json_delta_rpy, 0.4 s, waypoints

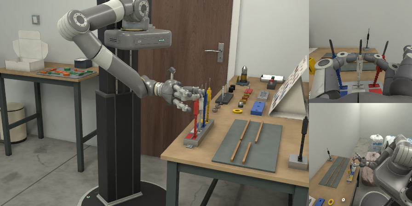R 514 49 177, 88 47 -1, 47 -88 0, 18, tips 0 -22 158, 30 120 160, 0 19 160, -30 120 160. Base. Camera 1550 -913 556, -79 55 -28, 57 82 2

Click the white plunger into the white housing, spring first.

{"arm": {"position": {"x": 5.5, "y": 4.5, "z": -0.1}, "thumb": {"thumb_x": 0.0, "thumb_y": 0.1, "thumb_z": 0.1}, "index": {"index_x": 0.0, "index_y": 4.0, "index_z": -3.5}, "middle": {"middle_x": 0.0, "middle_y": 0.4, "middle_z": 0.4}, "ring": {"ring_x": 0.0, "ring_y": 4.2, "ring_z": -3.6}}, "base": {"forward": 0.5, "left": 0.0, "turn_left": 0.0}}
